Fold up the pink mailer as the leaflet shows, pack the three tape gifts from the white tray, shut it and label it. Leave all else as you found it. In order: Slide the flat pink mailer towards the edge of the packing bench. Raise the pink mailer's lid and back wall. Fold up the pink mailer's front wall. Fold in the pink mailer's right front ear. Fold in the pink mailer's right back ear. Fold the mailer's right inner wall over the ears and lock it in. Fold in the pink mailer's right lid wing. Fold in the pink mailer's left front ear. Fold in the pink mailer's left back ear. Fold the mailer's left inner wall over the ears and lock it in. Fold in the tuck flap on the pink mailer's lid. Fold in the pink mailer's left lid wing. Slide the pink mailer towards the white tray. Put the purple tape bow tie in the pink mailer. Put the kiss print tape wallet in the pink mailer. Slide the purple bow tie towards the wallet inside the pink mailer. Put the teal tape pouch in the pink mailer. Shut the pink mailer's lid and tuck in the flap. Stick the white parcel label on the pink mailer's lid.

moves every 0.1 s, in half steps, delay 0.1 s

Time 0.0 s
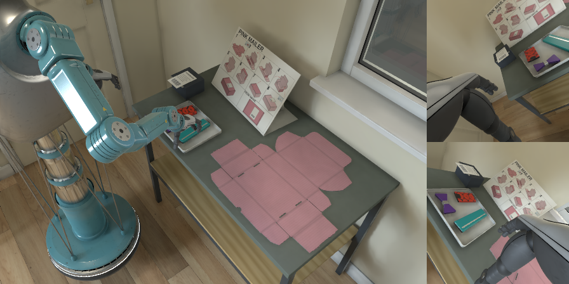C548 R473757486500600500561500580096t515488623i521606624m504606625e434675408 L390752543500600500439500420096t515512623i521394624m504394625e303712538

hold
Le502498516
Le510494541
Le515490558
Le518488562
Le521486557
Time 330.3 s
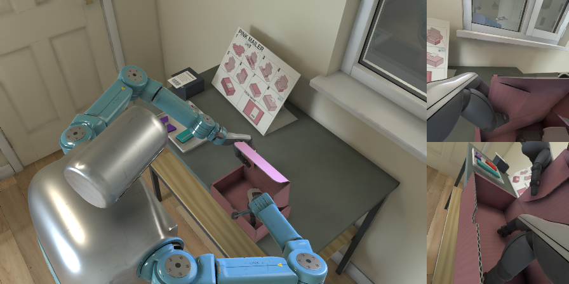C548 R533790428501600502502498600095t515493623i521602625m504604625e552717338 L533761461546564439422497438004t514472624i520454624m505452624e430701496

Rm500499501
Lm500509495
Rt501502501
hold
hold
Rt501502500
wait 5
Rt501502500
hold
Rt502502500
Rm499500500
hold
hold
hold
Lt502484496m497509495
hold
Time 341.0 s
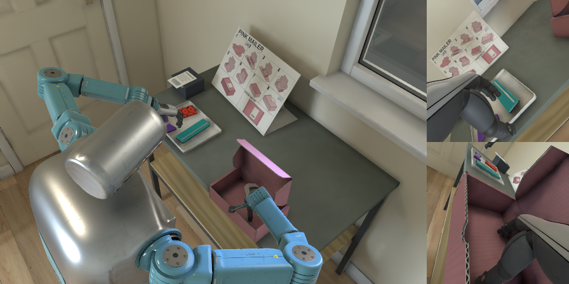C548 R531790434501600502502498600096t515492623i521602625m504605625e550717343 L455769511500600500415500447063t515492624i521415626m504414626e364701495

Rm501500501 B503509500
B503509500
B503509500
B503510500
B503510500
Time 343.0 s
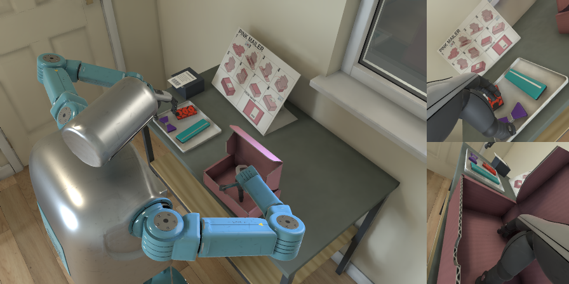C548 R524790455501600502502498600096t515492623i521602625m504604625e543717364 L448769531500600500415500447063t515492624i521415626m504414626e357701515

B502505500
B502504500
Rm501501500 B501504500
B501503500
B501502500
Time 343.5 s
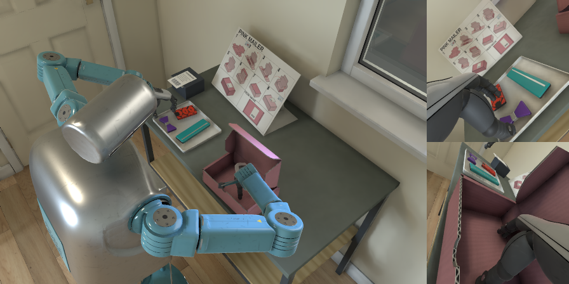C548 R523790457501600503502497600096t515492623i521602625m504604625e542717366 L447769534500600500415500447063t515492624i521415626m504414626e356701518

Rt501503500 B501502500
hold
Rm500501500 B500502500
B501506500
Rt501502501 B503509500
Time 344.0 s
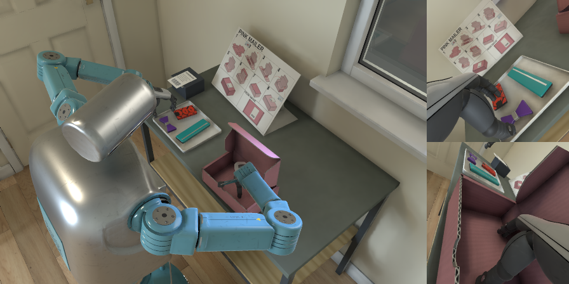C548 R523790458501600502502498600096t515493623i521602625m505604625e542717367 L447769535500600500415500447063t515492624i521415626m504414626e356701519

B503506500
hold
Rm500501501
hold
Rm499499500
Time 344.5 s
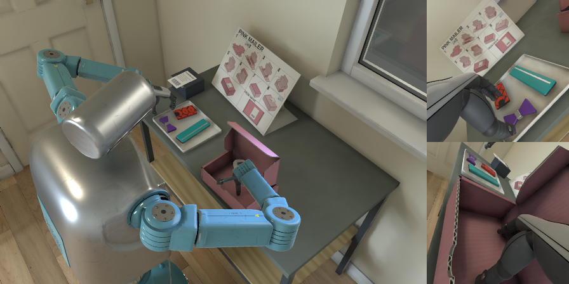C548 R522790461501600502502498600095t516494624i521602625m505605626e541717370 L446769537500600500415500447063t515492624i521415626m504414626e355701522

hold
hold
R500500500m500499500
hold
Rt500501500
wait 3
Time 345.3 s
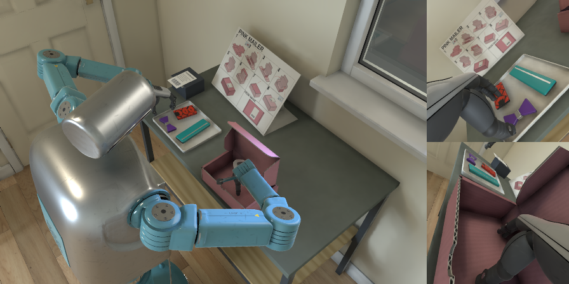C548 R522790461501600502502498600094t516494624i521602625m504604625e541717370 L446769537500600500415500447063t515492624i521415626m504414626e355701522

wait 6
Rt499500500
hold
hold
hold
Rt500501500
hold
hold
hold
hold
Rt500499500
hold
hold
hold
hold
Rt501501500
hold
hold
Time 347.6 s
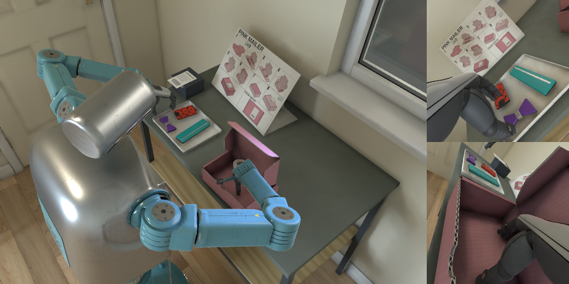C548 R522790461501600502502498600094t515494624i521602625m504604625e541717370 L446769537500600500415500447063t515492624i521415626m504414626e355701522

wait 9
Rt499500500
hold
hold
hold
hold
hold
hold
hold
hold
Rt501500500
hold
hold
hold
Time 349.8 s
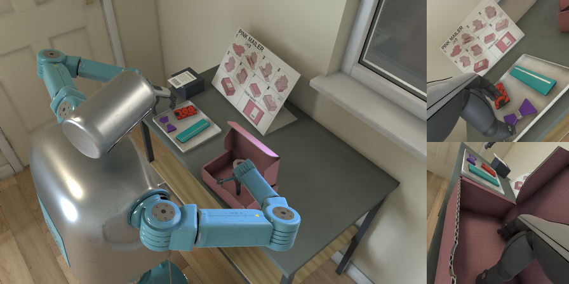C548 R522790461501600502502498600093t516495624i521602625m504604625e541717370 L446769537500600500415500447063t515492624i521415626m504414626e355701522

hold
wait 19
R497476492t500504502i500499500m500496500 L502512500t500497500i500502500m500503500
R491450483 L504526499t500491500i500508500m500509500
R483434468t499500501 L506532499500502500500t500488500i500511500m500512500
R479432453t499498500i500503499 L508532501t500488500i500512500m500512500e520494509
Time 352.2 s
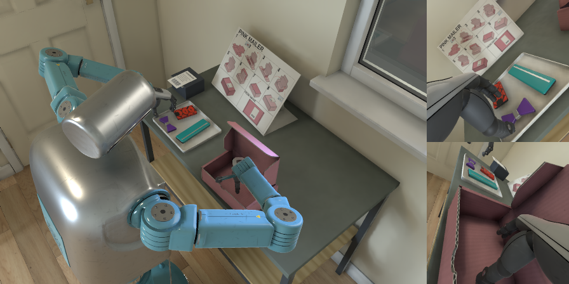C548 R521785459501600502502498600088t516497625i521599626m504601625e542715368 L447772537500600500415500447057t515490624i521417626m504418626e357700523

R475430441t499497499m500499500 L508532501t500497500i500502500m500502499e520500509
R478436437 L506534499t500488498i500508498m500504498e520502509
R492450434499502504500 L504532499t500499500i500502500m500502500e517504507
R512468431497504509500 L504528501500502500500t500497500i500504500m500502500e517504507
R533484424496506513500 L504524499t501491498i500508499m500505499e515506506
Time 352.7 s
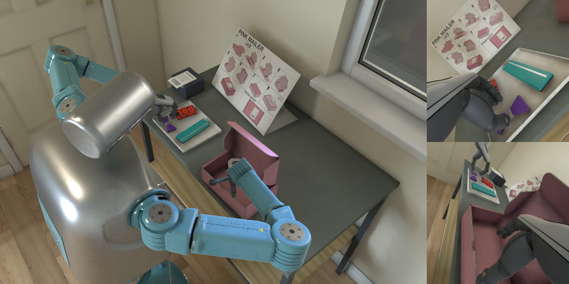C548 R516767442499600502503498600089t515495624i521598626m504599625e543706352 L449781537500600500415500448032t515476624i521430625m504429625e362700525

R548492418496508515500 L504522499t500498500i500502500m500501500e511508504
R553496413497508517500 L502520500t500502500i500498500
R554498417498508516500 L500520500t499506501m500498501
R546500430498506512500 L500520500
R533500448498504510500 L500518500
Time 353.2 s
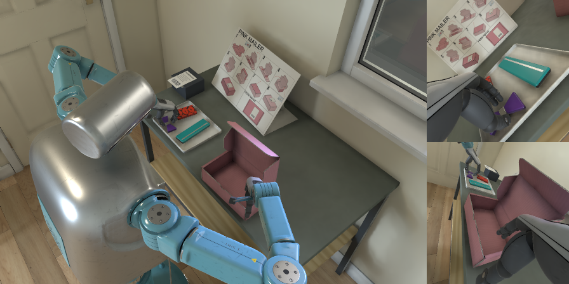C548 R529765420486599501510500599089t515495624i521598626m504599625e535702327 L449787537500600500415500448031t515476624i521430625m504430625e365701527

R518500473 L500510500
R507500491498502502500 L500504500
hold
hold
Lt500498500i500502500m500503500
Lt500496500i500504500m500505500
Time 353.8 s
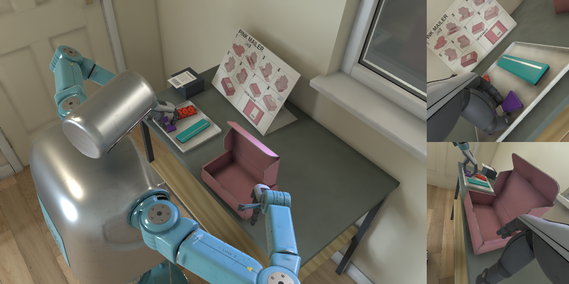C548 R532765415482598500512502599089t515495624i521598626m504599625e532702321 L449789537500600500414500448032t515477624i521430625m504429625e367702527

hold
Lt500496500i500504500m500505500
Lt500497500i500504500m500505500
Lt500497500i500504500m500505500
Lt500497500i500504500m500505500
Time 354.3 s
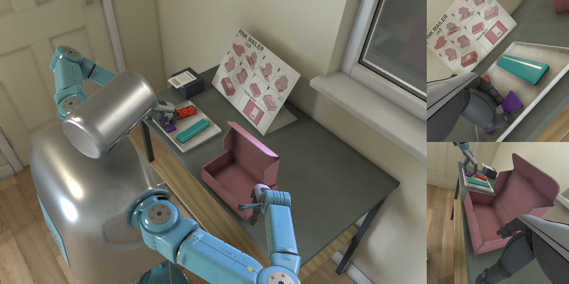C548 R532765415482598500512502599089t515495624i521598626m504599625e532702321 L449789537500600500415500448021t515472624i521435625m504436625e367702527

Lt500497500i500504500m500505500
Lt500501500i500505500m499500500
Lt500497499i500501499m500501499
Lt500492498i500503498m500502498
Lt501489498
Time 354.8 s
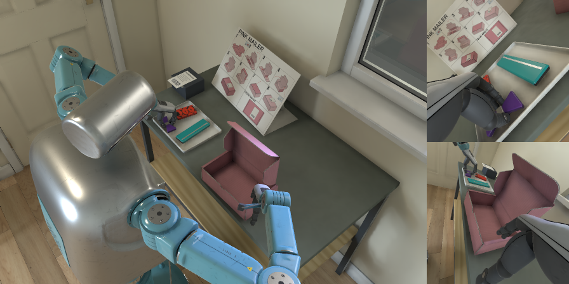C548 R532765415482598500512502599089t515495624i521598626m504599625e532702321 L449789537500600500415500448018t515472624i521439626m504439626e367702527

R502500500 Lt501493498
R517502495497504509500 Lm500503499
R535504493497510517500 L500496500
R553508490496514525500 L502478500t500494499e487502494
R563510488494516529500 L501456496e474504488
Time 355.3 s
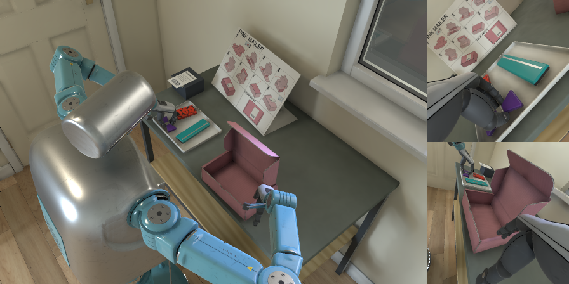C548 R535766414476597499515504599089t515495624i521598626m504599625e532702321 L449789537500600500415500448017t516470624i521438625m504439625e366702527

R567510488495518531500 L502438490e470500486
R565510490495518533500 L506426485
R561510505495518533500 L508430485
R554512524493518531500e528510562 L504444487
R547512543493518531500e530512576 L503470493
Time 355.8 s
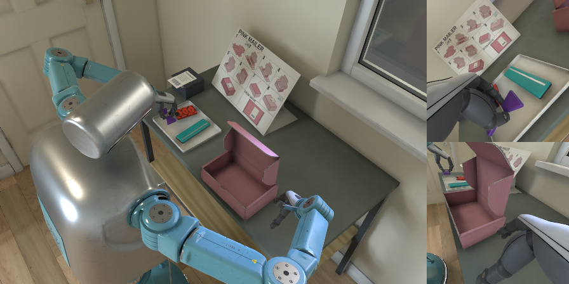C548 R551768412449586501528515595089t515495624i521598626m504599625e536705329 L450773534500600500415500448017t516470624i521438625m504439625e360702524

R543514554493518531500e528520587
R541516554495518531500e520526588 L500500500
R537514555494518527500
R520512552495514521500
R499512549497510517500
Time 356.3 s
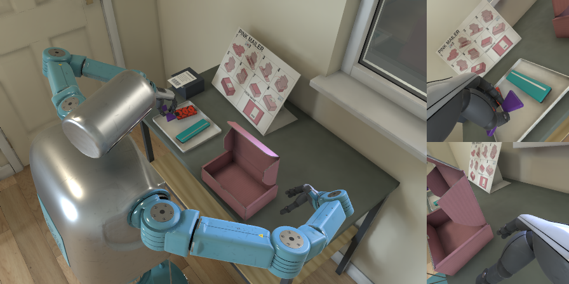C548 R561770424428569506535529589089t515495624i521598626m504599625e542710352 L451769534500600500415500448017t516470624i521438625m504439625e359701524

R475512548
R455512549500502502500
R448510546500502500500
R455508537
R475504522e503494504
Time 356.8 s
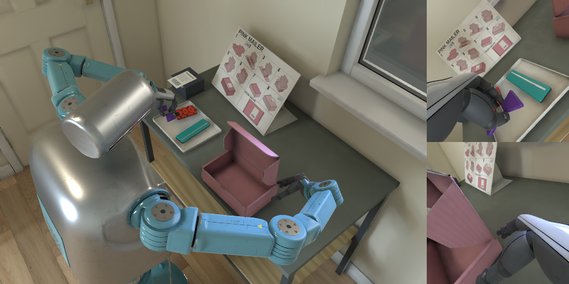C548 R554773439422562509537535586089t515495624i521598626m504599625e542714360 L451769534500600500415500448017t516470624i521438625m504439625e359701524

hold
R500500500
hold
L503500495
L515498477500498500500
